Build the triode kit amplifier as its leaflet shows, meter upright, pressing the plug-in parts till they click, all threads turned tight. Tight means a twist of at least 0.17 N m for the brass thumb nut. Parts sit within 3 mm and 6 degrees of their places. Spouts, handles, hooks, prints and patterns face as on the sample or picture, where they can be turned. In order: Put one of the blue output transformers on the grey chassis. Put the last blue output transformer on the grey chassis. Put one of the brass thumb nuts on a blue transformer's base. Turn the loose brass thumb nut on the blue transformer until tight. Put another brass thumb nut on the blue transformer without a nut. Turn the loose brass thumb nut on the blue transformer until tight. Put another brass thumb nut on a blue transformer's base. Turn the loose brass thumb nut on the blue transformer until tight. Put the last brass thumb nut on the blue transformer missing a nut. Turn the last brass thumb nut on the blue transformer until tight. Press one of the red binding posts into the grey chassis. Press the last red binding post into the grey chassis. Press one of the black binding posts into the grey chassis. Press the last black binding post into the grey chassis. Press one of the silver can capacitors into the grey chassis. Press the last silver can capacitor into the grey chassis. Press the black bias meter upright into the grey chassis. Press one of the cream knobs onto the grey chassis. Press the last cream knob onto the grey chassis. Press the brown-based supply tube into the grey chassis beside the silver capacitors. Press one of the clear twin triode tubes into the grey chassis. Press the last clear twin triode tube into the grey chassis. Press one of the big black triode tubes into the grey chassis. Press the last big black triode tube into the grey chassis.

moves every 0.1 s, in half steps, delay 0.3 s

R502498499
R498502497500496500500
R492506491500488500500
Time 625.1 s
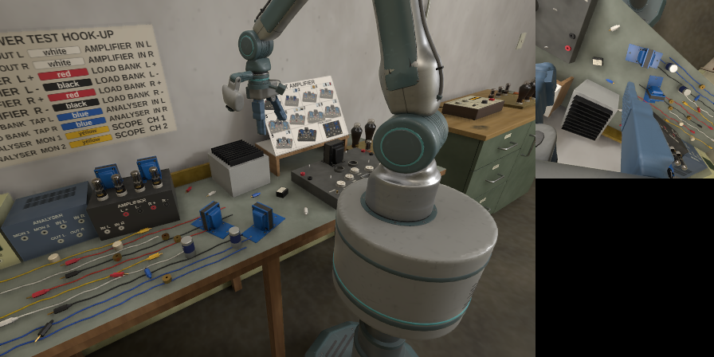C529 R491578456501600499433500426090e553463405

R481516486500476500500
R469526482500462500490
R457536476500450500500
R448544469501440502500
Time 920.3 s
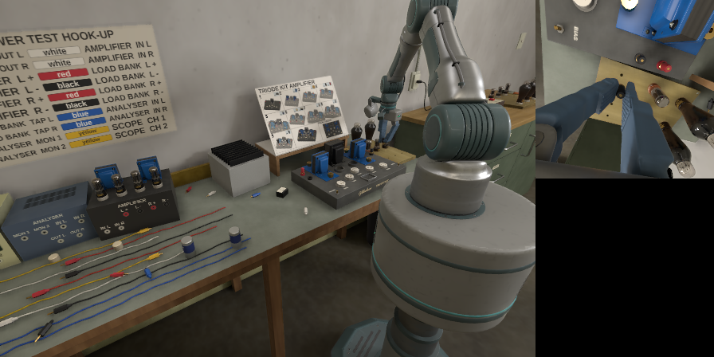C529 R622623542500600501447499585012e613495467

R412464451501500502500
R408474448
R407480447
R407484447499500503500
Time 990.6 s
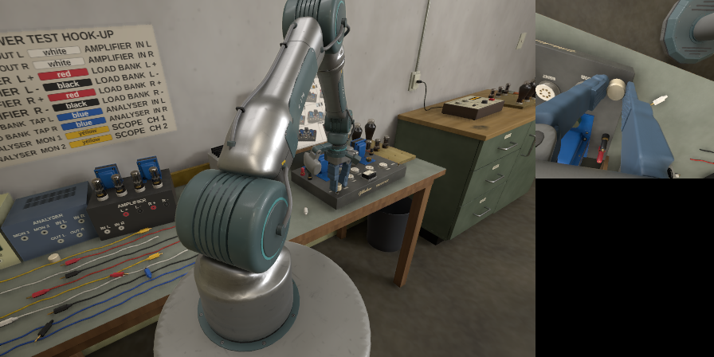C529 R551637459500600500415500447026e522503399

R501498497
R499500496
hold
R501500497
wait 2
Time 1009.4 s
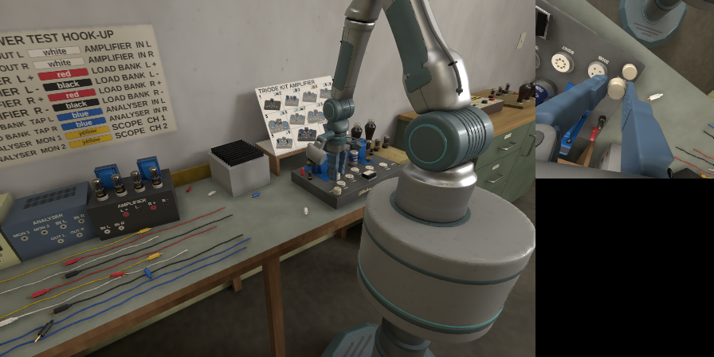C529 R555628465500600500431500428026e571475436

B481438499
B481441499
B482444500
B484448500
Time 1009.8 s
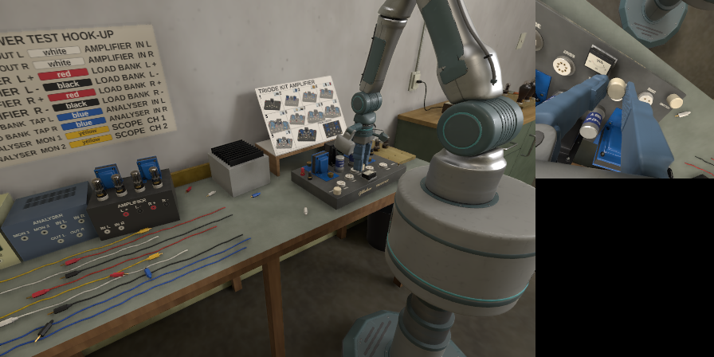C529 R582628480500600500431500428026e598475451

B485452500
B486456499
B487460499
B489464500
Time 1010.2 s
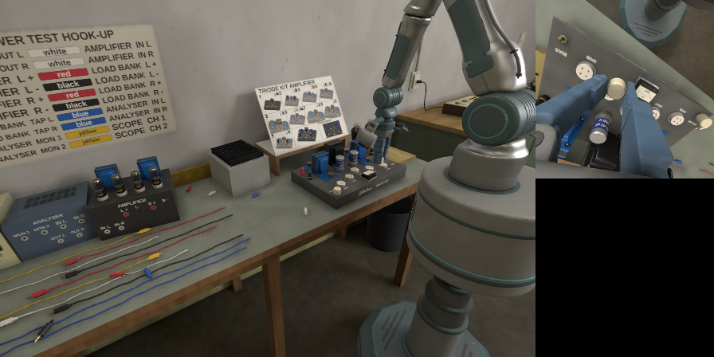C529 R604628493500600500431500428026e620475463

B491469500
B492475500
B493480500
B495485500
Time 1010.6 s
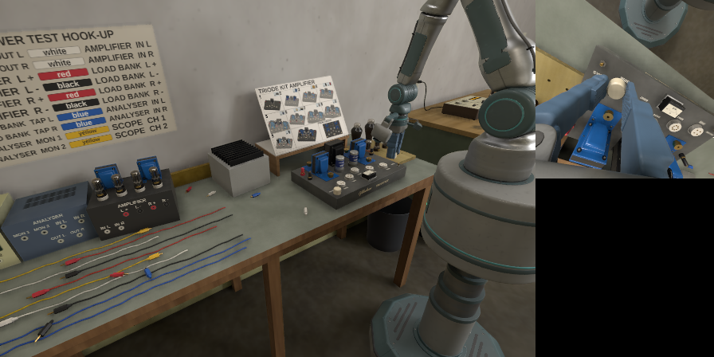C529 R621628502500600500431500428026e636475472

B497491500
hold
hold
hold
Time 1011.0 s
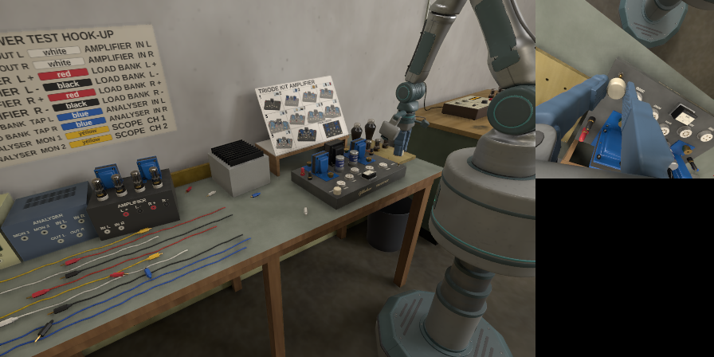C529 R629628507500600500431500428026e644475477

hold
hold
R497502492500498500500
R493506486
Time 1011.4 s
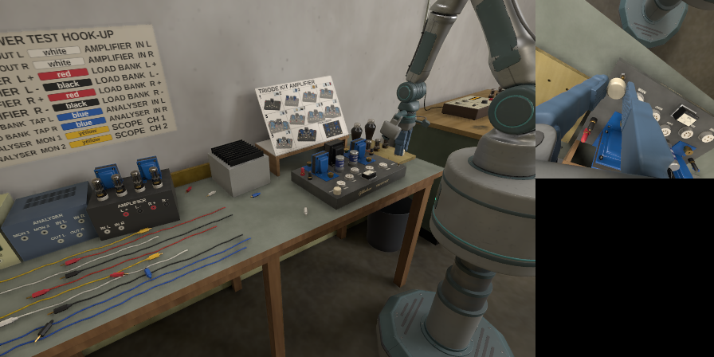C529 R629628507500600500431500428026e645475477

R493512486500498500500
R496514491
R499518496
R501516497
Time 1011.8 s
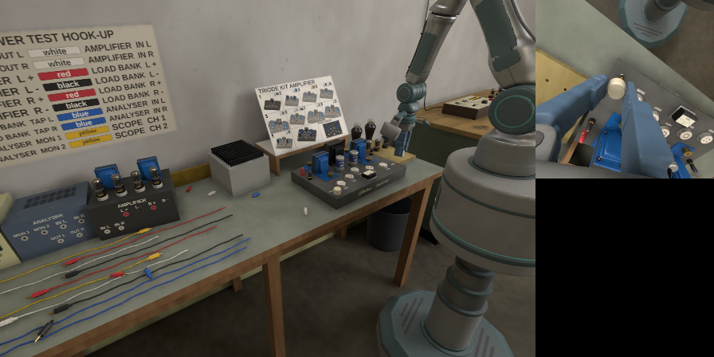C529 R629629506500600500431500427026e644475477

R501510497
hold
hold
hold
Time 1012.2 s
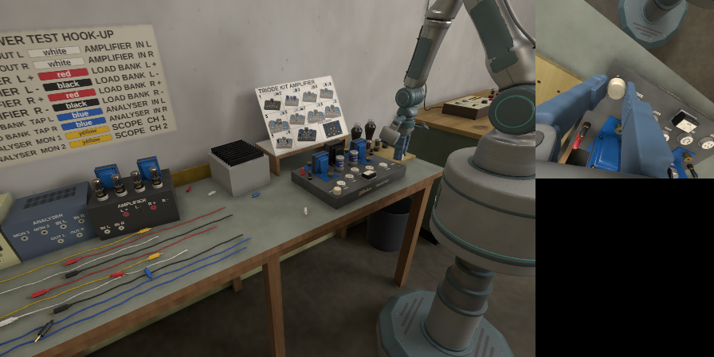C529 R628633505500600500432500427026e642478481

R502506499
R502514499502498499500
R502516499
R502512499
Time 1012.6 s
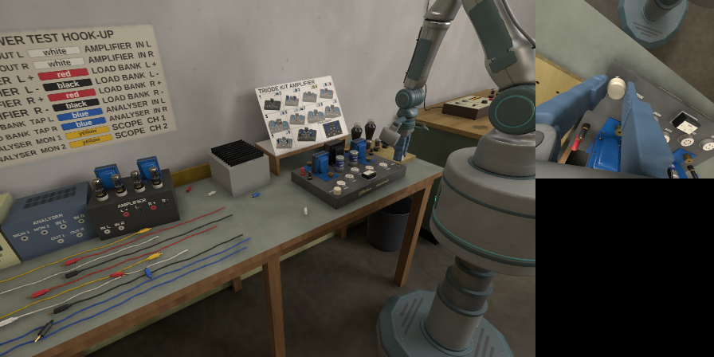C529 R628634505500600500432500427026e642478481

R503506498
R501502497
R501500497
hold
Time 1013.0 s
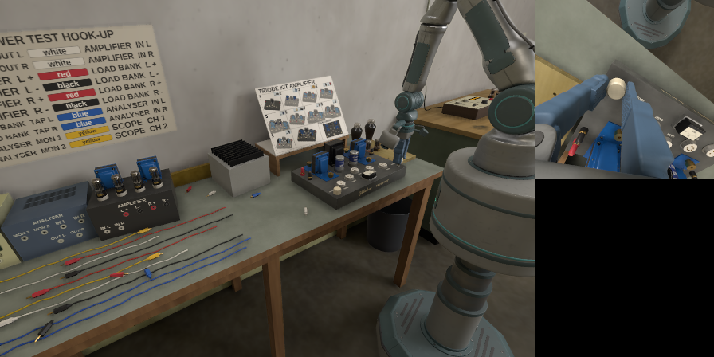C529 R629637505500600500432500426026e640481484

hold
R499502498
R499506498
R499508498
R501506497
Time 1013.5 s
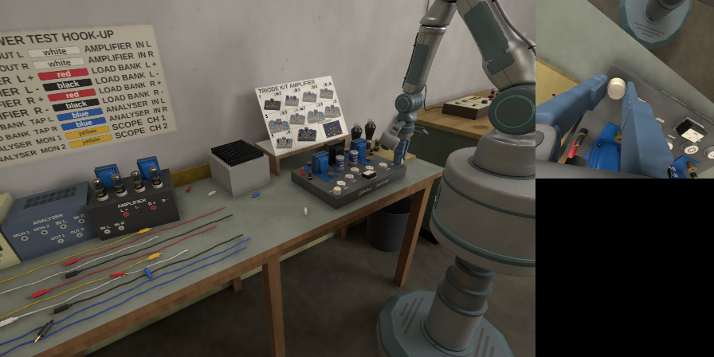C529 R629638505500600500432500426026e640481484

R501502497
R501500497
hold
hold
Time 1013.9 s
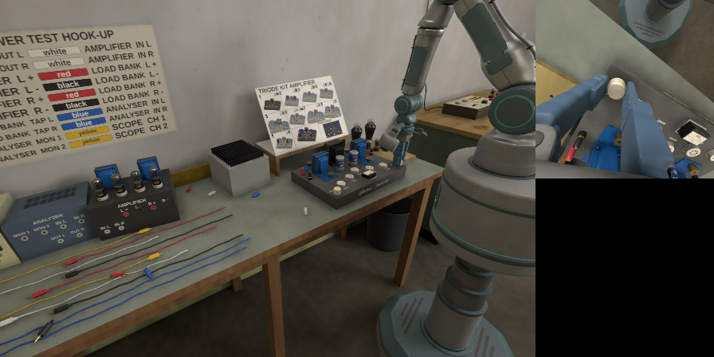C529 R629640505500600500432500426026e639483486

R501504497
R501510497
R501516497
R501524497498502501500
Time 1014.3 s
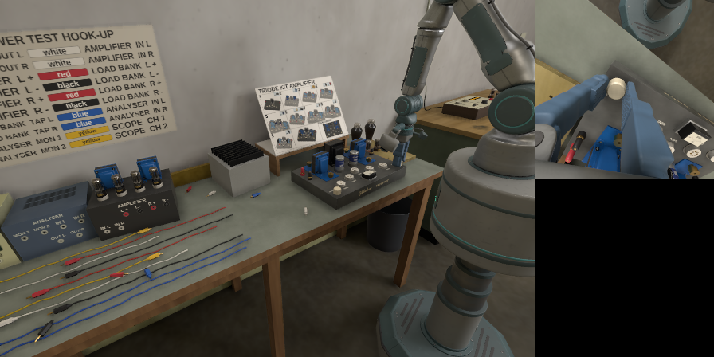C529 R629640505500600500432501426026e639483486

R501532497
R501538497498500501500
R501538497
hold
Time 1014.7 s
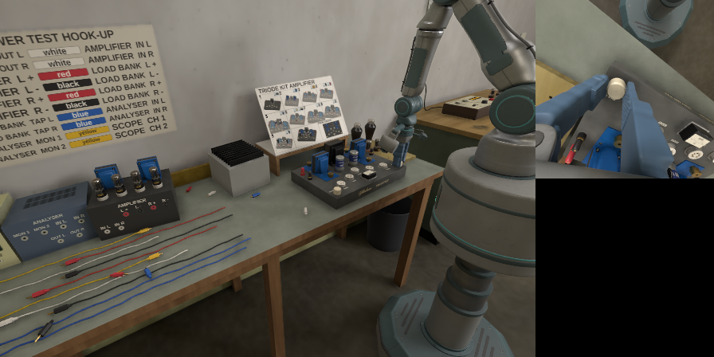C529 R629641505501600501432501427026e638484487

hold
R501520497
R501506497
R501498497
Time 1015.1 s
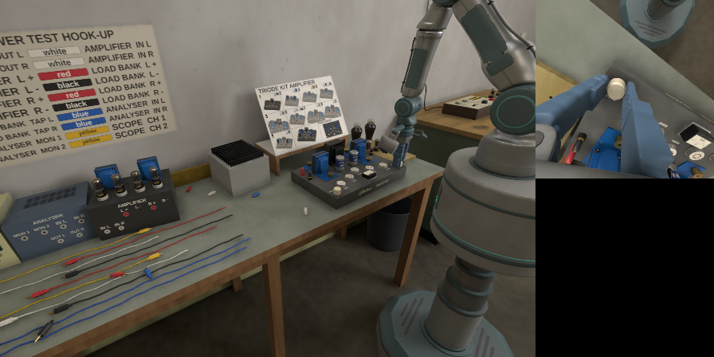C529 R629641505501600502432502427026e638484487

R501494497
hold
hold
R501494497500498500511
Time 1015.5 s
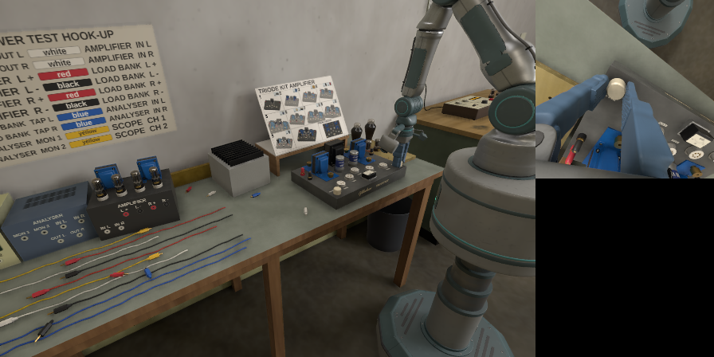C529 R629641505500600501432500427026e639484487

hold
hold
hold
R502496499
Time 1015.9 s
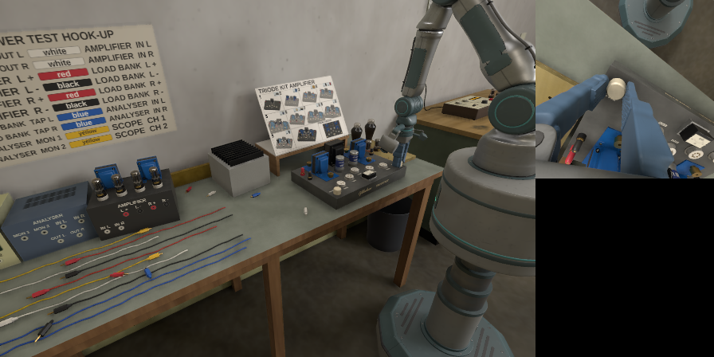C529 R628641505500600501432501427031e639484487

R501486497
R499470498500502500500
R496452508
R493440526500504500500
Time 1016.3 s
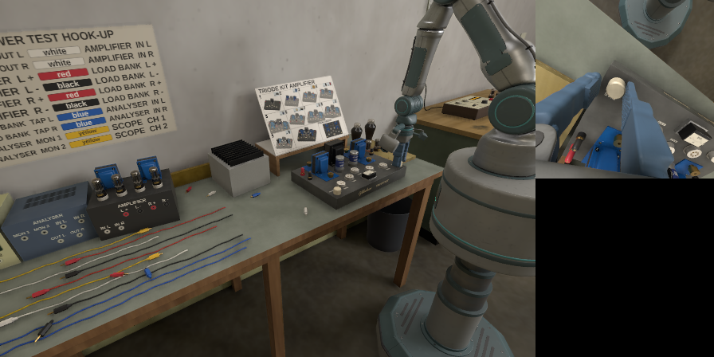C529 R629640505500600500432500427037e639483486

R486442558500510500500
R478452587500514500505
R474464602500516500500
R473472604500518500500
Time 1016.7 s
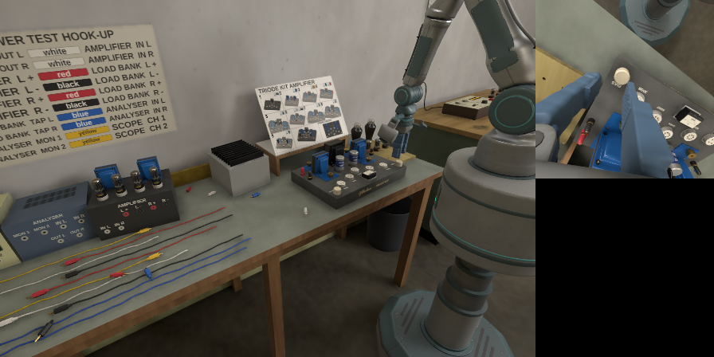C529 R627630509500600500430500428037e643477480

R473478604500518500500
R475482603500516500500
R475488603502516499500
R476496598503516501500
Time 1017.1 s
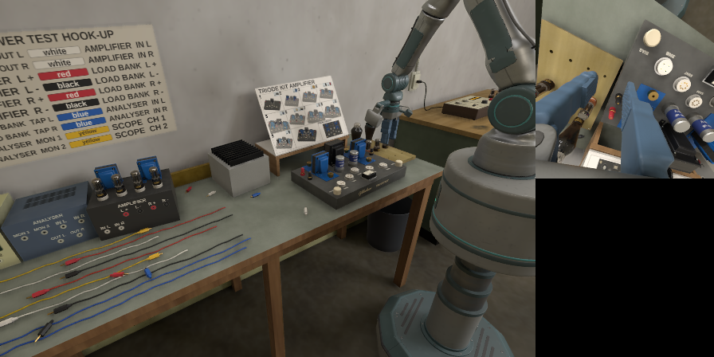C529 R621622534500600499421500439042e644480484

R478506582503514501500
R483514564503510501500
R491526540503506501500
R494534521
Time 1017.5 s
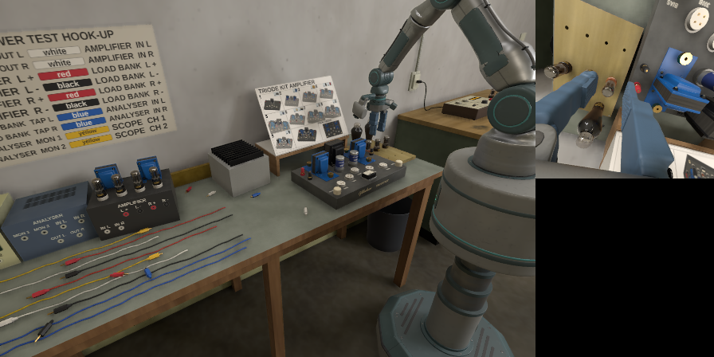C529 R616621553500600499415500448042e642486492

R497532507
R500524500
R501512497500502500500
R501502497
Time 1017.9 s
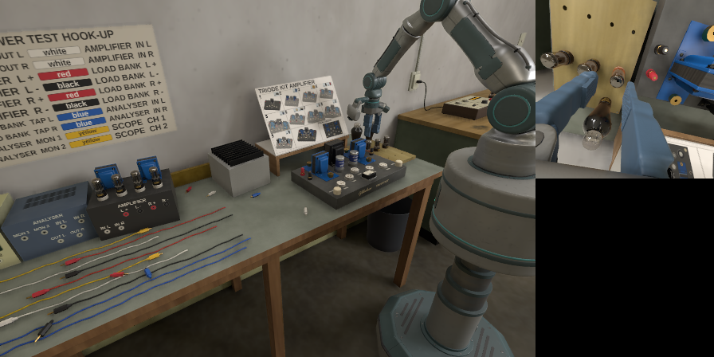C529 R614628561500600500413500451042e640494499

hold
hold
hold
R496502498
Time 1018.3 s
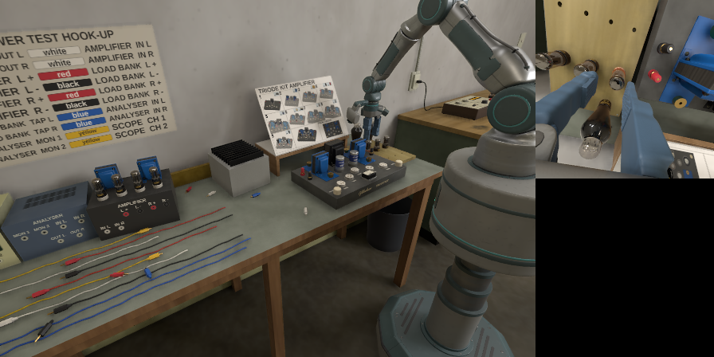C529 R614630561500600500412500452042e639497501

R492506498
R494514499
R497522499
R499532498
R501536497
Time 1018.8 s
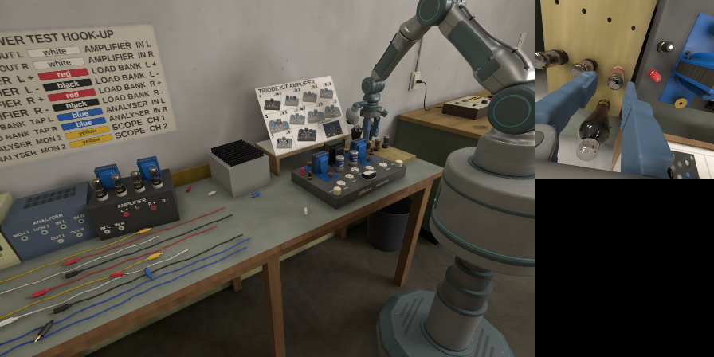C529 R613632562500600500412500452042e639497502

R499536496
R501528497
R503518498
R507510500
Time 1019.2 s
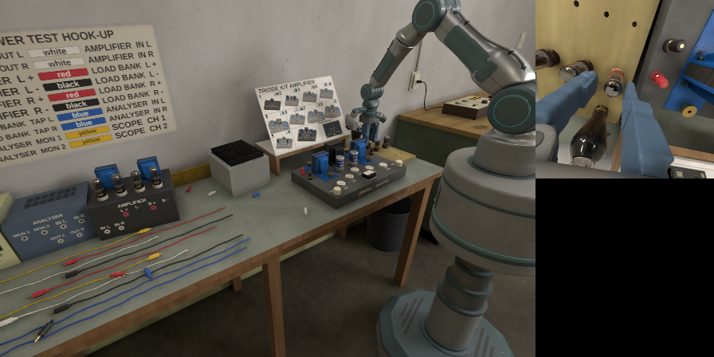C529 R613639562500600500412500452042e637502505

hold
R502500499
hold
R501498497500500500496
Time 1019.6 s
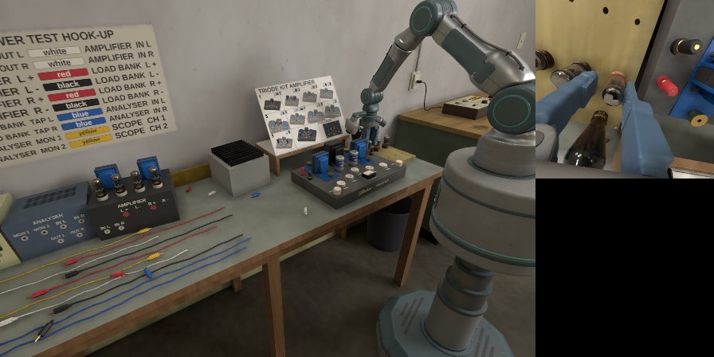C529 R613643562500600500412500452042e637505507

hold
R502496499
hold
R501498497500500500462
R501498497
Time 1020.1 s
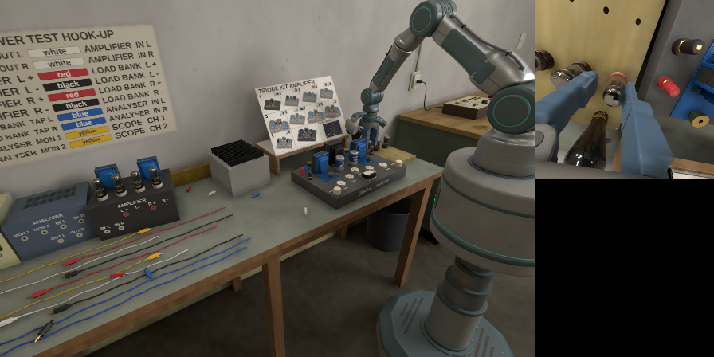C529 R613644562500600500412500452040e637505507

hold
hold
hold
hold
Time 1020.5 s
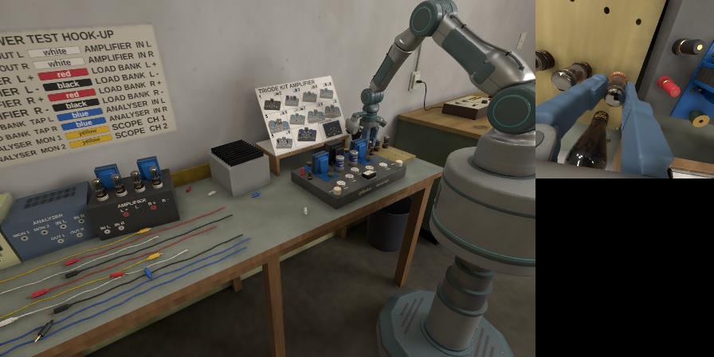C529 R613643562500600500412500452027e637505507

R501484497
R501468497
R501442497
R501422497
R499402496
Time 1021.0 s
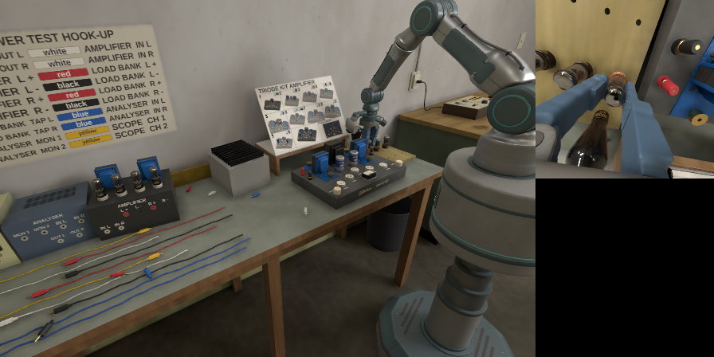C529 R614642562500600500412500452027e637504507

R496392491
R487394473500498500500
R476404453
R464422432
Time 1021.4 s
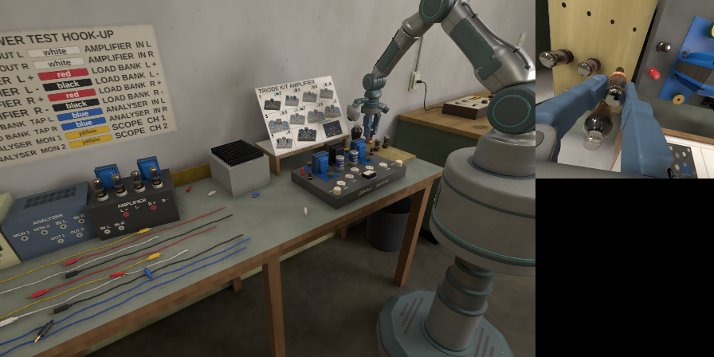C529 R613625562500600500412500452027e640495500

R455442417499498498500
R448462407
R447476403498498501500
R448488400498496501500
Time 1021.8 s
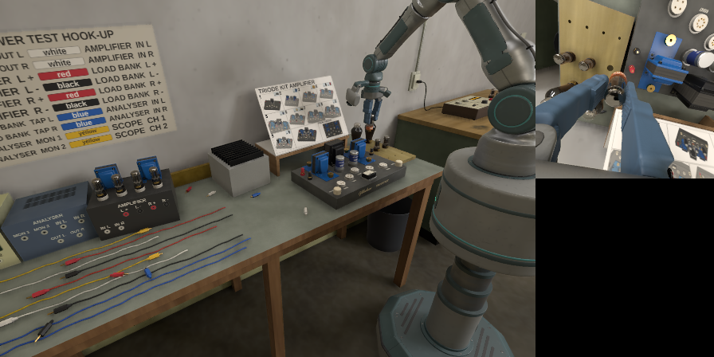C529 R606605549500600501413500451027e641480483

R447496398
R445502400498498501500
R445510400
R449520402498498501500
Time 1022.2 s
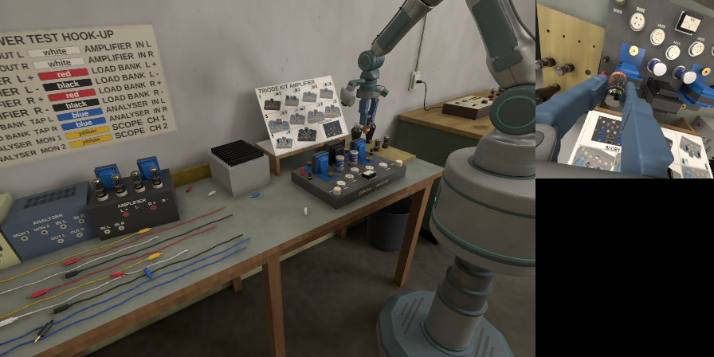C529 R597602531501600500414501449027e639475474

R452530410
R460542426498498501500
R470554441498498501500
R480560463
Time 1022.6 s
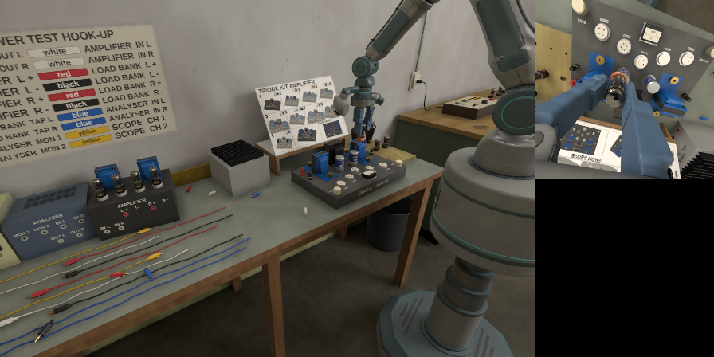C529 R586605510501600500415501448027e634472464

R491558479
R497544492
R502528496
R503512498
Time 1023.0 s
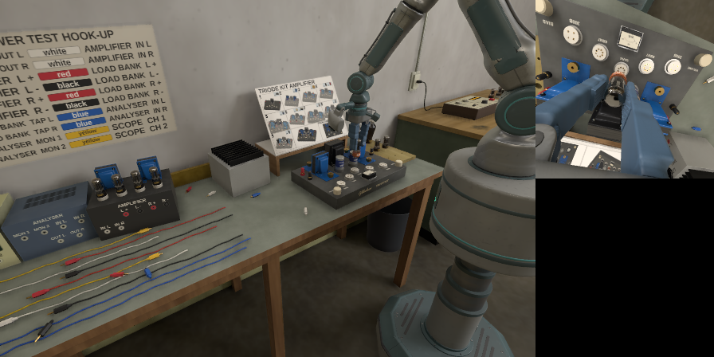C529 R580617499501600500415501447027e626476463

R502502499
hold
hold
hold
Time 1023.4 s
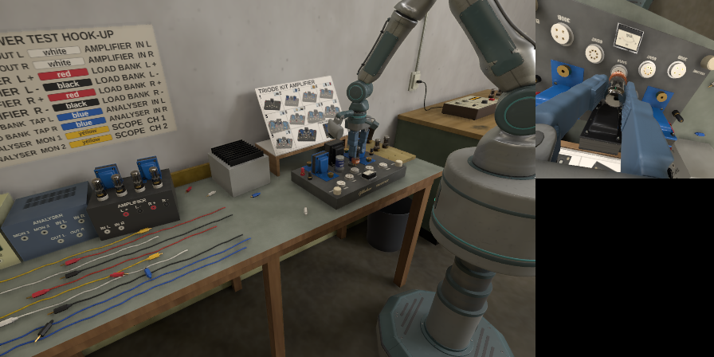C529 R579623498500600500415500447027e622479466

hold
R504498499
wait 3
R503506501501498502500
R504514499
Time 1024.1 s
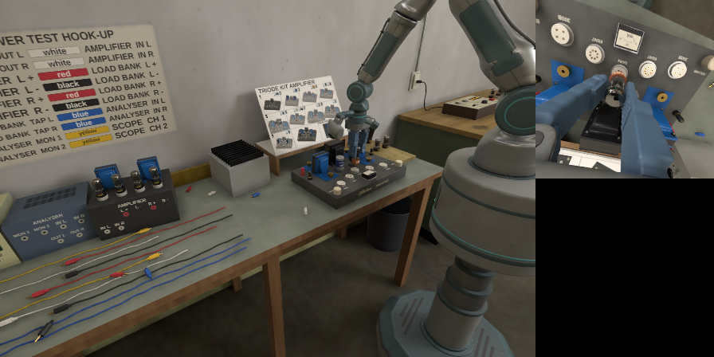C529 R580623498500600500415500447027e621479466

R506514498
R504510499
R502506499
R502502499
hold
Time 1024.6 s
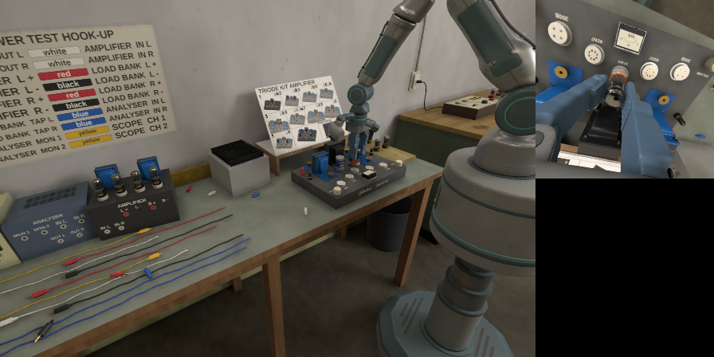C529 R580626498500600500416500446027e621480467

hold
R501500497
R498502497
R499502498500502500500
R502502499
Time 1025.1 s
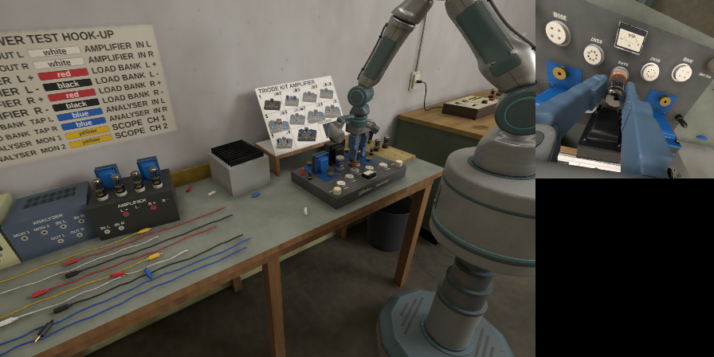C529 R580627498500600500416500446027e620481468

R503506498
R502508499
R502504499
R502500499
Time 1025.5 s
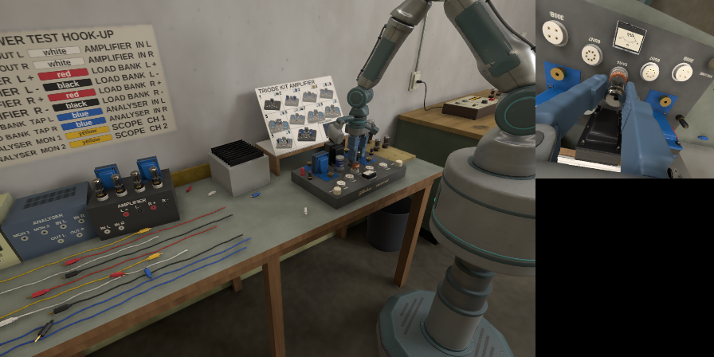C529 R580628498500600500415500447027e619482468

hold
hold
R502506499
R502514499
R502520499
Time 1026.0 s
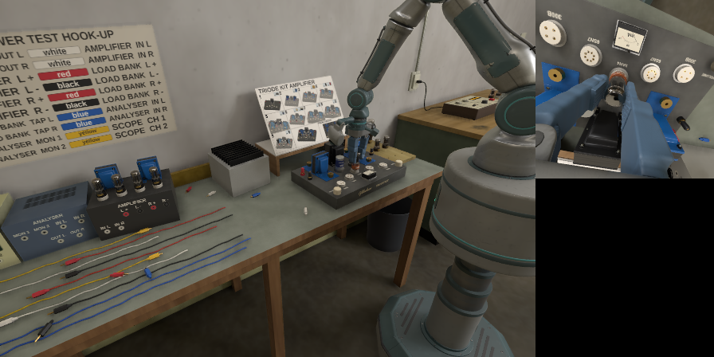C529 R580629498500600500415500447027e618483469

R502522499
R502528496
R502534496
R502536496
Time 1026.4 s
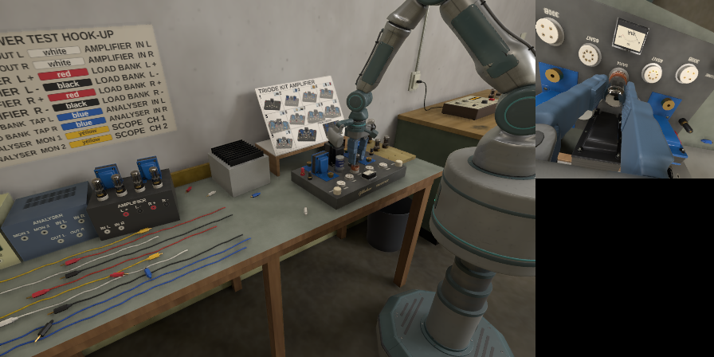C529 R580631499500600501415500447026e617484470

hold
hold
R502520496
R502506496
R502500496
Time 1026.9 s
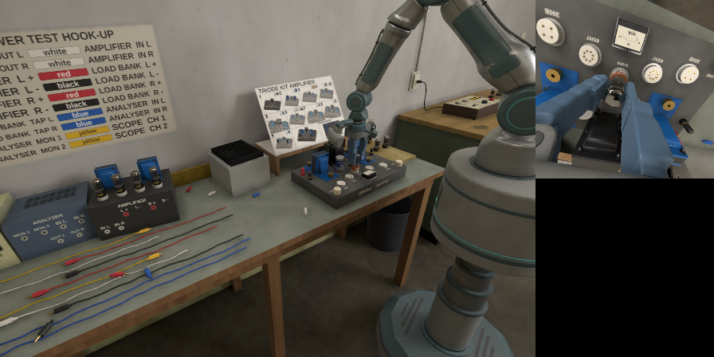C529 R580631499501600501415501447026e616484470

R502496496
R502494496
hold
hold
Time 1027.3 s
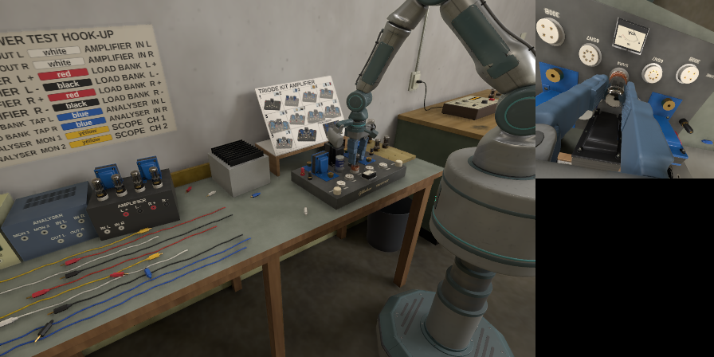C529 R580631499500600501415501447026e617484469

R501494497498500501511
hold
hold
hold
R502492499
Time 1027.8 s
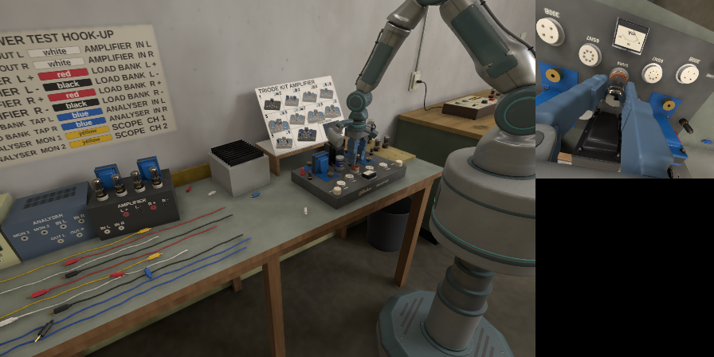C529 R580631499500600501415501447031e617484469

R501480497
R501460497
R500440500
R512434514
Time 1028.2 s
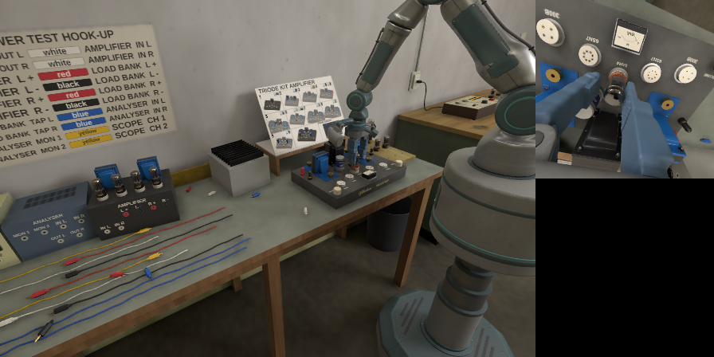C529 R580630498500600500415500447037e618483469

R527444537
R544460562
R555476579500502500500
R563488588500502500505
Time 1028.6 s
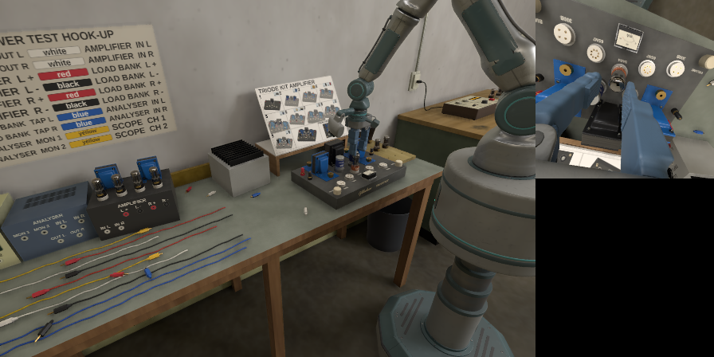C529 R580619499500600500415500447037e624477465

R566496588
R564500589502502499500
R564502589
R563502590502502499500
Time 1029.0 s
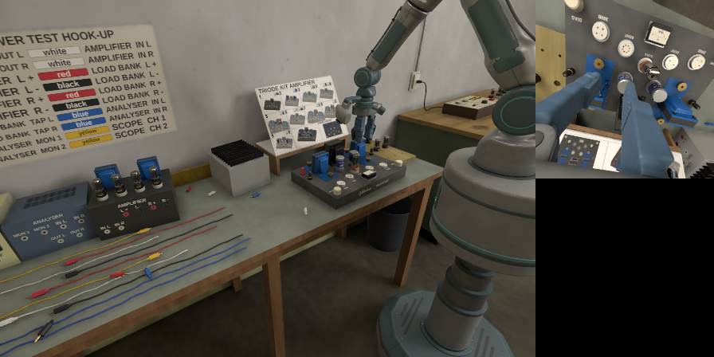C529 R591614515499600500415499448037e632476470

R562506589502502499500
R563510588
R563512588503502498500
R561516584
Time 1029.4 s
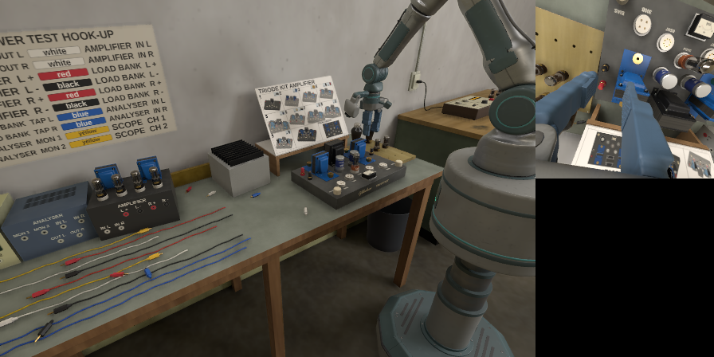C529 R604614535499600499414499449042e638479480

R557522582502502499500
R552528574
R543532560502502499500
R531538542
